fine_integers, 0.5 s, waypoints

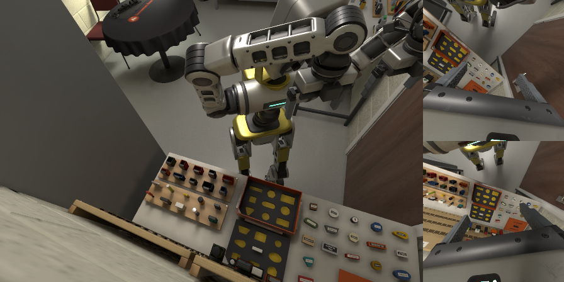R 279 5 526, 0 0 -100, 0 100 0, 110. L 242 241 499, 0 0 -100, 0 100 0, 110. Base. Camera 596 -250 969, -54 -2 -84, 16 98 -13
27853,511,52625,6,-31413,-12,11000,24240,24082,49853,5,-31412,6,11000,0,0,0

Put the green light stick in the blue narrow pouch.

27888,459,52618,7,-31412,-6,11000,24267,24039,49851,7,-31418,7,11000,528,-34,-3193
